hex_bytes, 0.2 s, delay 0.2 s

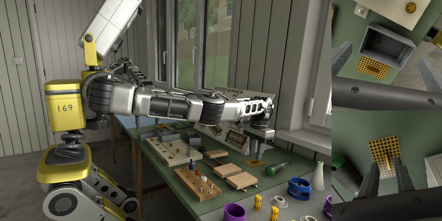R 364 361 719, -1 100 -1, -36 0 93, 26. L -99 323 998, 0 100 0, -79 0 -61, 110. Base. Camera 398, 0 23 97, 100 1 0

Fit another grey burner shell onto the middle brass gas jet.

800800800800800800C3D7FB8018127FD80883E000800800800
